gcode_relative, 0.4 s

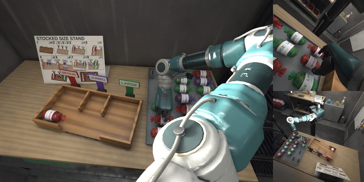R 188 -439 914, -1 -1 -100, -51 86 0, 41, tips 15 9 125, 15 85 125, 6 44 74, -10 40 66, -22 39 59. Base. Head -55 48. Camera 96 -71 1472, 38 -54 -75, -82 -57 0

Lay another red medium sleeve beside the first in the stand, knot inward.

G91 G1 X0.3 Y0.1 Z-7.9 A0.0 B0.0 C0.6 S40.6
